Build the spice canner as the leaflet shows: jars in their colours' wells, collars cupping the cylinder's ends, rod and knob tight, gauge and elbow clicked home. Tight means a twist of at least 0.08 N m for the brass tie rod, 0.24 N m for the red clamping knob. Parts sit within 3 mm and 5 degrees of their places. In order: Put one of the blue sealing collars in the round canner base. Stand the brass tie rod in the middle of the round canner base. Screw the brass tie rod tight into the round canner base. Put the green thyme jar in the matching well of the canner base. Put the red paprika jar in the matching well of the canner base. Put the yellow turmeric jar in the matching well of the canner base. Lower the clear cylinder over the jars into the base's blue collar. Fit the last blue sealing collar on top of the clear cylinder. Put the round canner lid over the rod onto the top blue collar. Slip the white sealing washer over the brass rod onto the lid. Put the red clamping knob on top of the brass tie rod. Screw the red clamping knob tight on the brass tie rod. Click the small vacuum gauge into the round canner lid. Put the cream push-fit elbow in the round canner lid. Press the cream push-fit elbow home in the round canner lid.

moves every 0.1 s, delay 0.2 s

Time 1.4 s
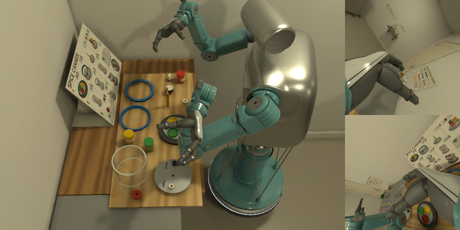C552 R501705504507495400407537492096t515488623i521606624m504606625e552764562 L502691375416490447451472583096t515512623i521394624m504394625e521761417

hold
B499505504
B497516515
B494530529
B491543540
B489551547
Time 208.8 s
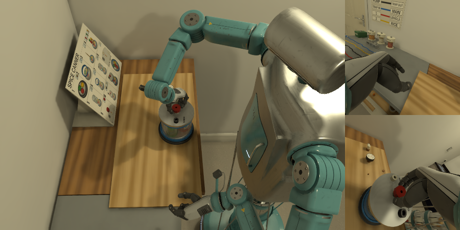C552 R508754460501600500562499579034t515522625i524571626m507570626e523677494 L507758360437558553564500577020t515477624i515429625m507457574e573723286

Rt500502499i500498499m500498499
Rt500508498i500497499m500496498
Rt500513498i500496499m499494498
hold
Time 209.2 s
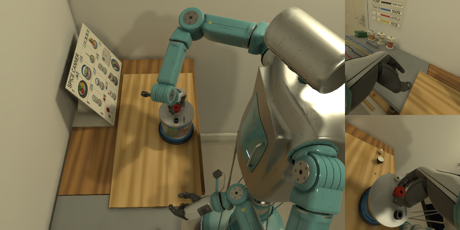C552 R508754460501600500555499584030t516522624i524567625m507568626e523676493 L507758360437558553564500577020t515477624i515429625m507457574e573723286

R500500500500505500500
R500500500500522500500i499495499m500494498
R501500500500540500500t501511498
R501500500500549500500e506506511
R501500500500551500500
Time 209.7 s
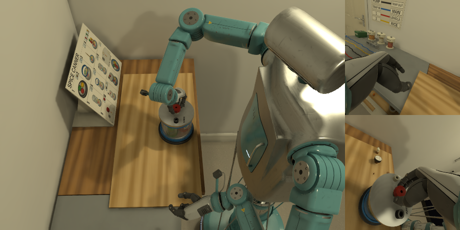C552 R508754460501600500571499570029t514524625i524567626m506568626e524678495 L507758360437557553564500577020t515477624i515429625m507457574e573723286

R500500500500550500500t502512497i499495498
R500500500499550500500e515504524
R500500500499550500500
R500500500500550500500
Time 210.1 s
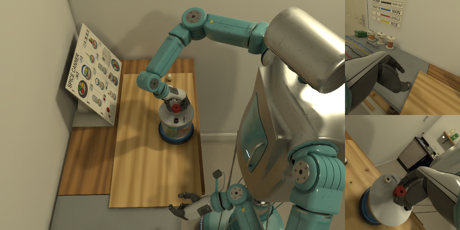C552 R508754460501600500599499513029t515524625i524567626m506568626e527680500 L507758360437557553564500577020t515477624i515429625m507457574e573722286

R500500500500550500500e526499531
R500500500500550500500i499494499m500493498
R500500500500550500500t502513497i499493498
R500500500500550500500t502514497m500492497e533496529
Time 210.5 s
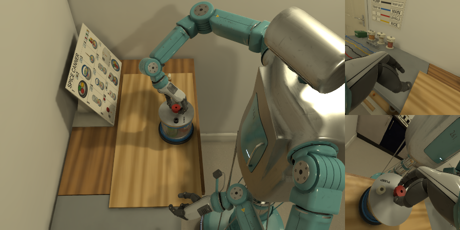C552 R508754459500600499577499436028t515524624i524567625m506568626e539681515 L507758360437557553564500577020t515477624i515429625m507457574e573722286

R500500500500550501500
R499500500500549501500t501510498i499495499m500494498
R499500501500544500500t500503500i500499500m500499500
R499500501500540500500t500499500i500501500m500501500e521491512
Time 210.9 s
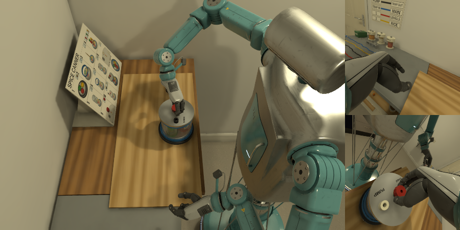C552 R508754459499600500515500401028t515524624i524567625m506568625e553679526 L507758360438558553564500577020t515477624i515429625m507457574e573723286

R500500500500532501500t500498500i500501500m500501500
R500500500500519501500t500498500i499502500m500502500
Rt500498500i499502500m500503500
R500501500500497500500t500494500i500507500m500507500
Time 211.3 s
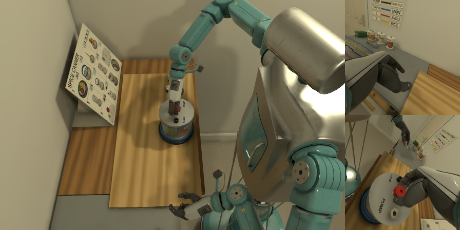C552 R508754459499600500463500407032t515522624i525569625m507570626e560676530 L507758360437557553564500577020t515477624i515429625m507457574e573723286

R500501500500485500500t500493500i500509500m500508500
R500501500501471500500e487508493
R500500500500461500500
R501500500500455499500i500501500
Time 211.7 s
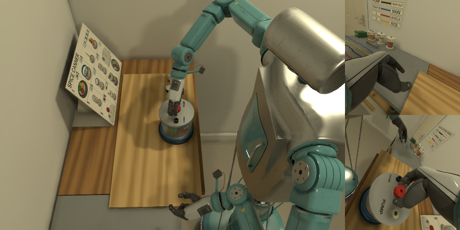C552 R507754460499600500474500404045t515517625i524577626m507577626e558678528 L507758360437557553564500577020t515477624i515429625m507457574e573723286

R500499499500451500500
R500500499500450500500
R500500500500450500500e465502471
R500500500500450500500
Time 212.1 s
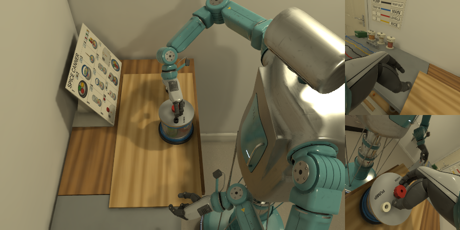C552 R508754459499600499539500408049t515515624i524579625m507579626e545682520 L507758360437558553564500577020t515477624i515429625m507457574e573723286

R500500500500450500500
R500501501501450500500e473499469
R500500501501450500500
R500499500501450500500e479491471
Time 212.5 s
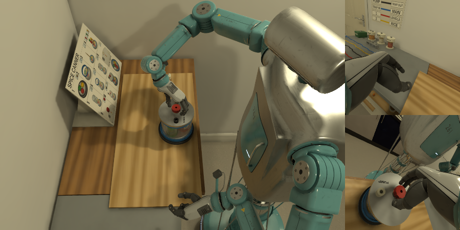C552 R508754459500600498590499457049t515515624i524579625m507579626e533682508 L507758360437558553564500577020t515477624i515429625m507457574e573723286

R500500500500450500500t500504500i500496500m500496500
R499500501500450501500t500506500i500495500m500494500
R500501501500450500500i500495500e490493483
R500500500500450500500t500505500i500494500m500494500
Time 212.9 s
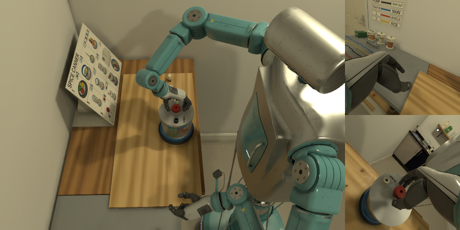C552 R508754460501600499596499528046t515516625i524577626m507577626e525680497 L507758360437557553564500577020t515477624i515429625m507457574e573723286

R500500500500455500500t500504500i500494500m500494500
R500500500500473500500t500504500i500494500m500494500
R500500500t500504500i500494500m500494500
Rt500499500i500494500m500499500
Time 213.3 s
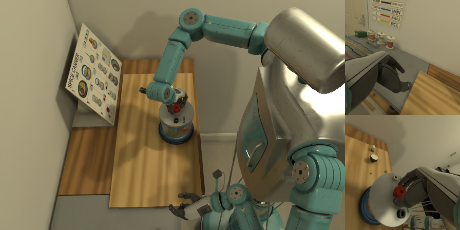C552 R508754460501600500557500582033t515522625i524570626m507569626e523677494 L507758360437558553564500577020t515477624i515429625m507457574e573723286

Ri500497500m500499499
Rt500507499i499498499m500496498
Rt500513498i499496499m500493498
Rt501516496i499494498m499492497
R500500500500512500500
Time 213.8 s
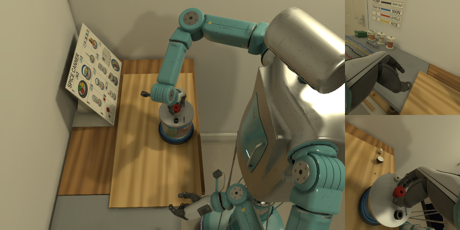C552 R508754460502600500555499583030t516522625i524567626m507567626e523677494 L507758360437558553564500577020t515477624i515429625m507457574e573723286

R501500500500532500500t500515496i499493498m499491497e502503504
R501500500500546500500
R500500500500550500500
R500500499500550500500e510505517
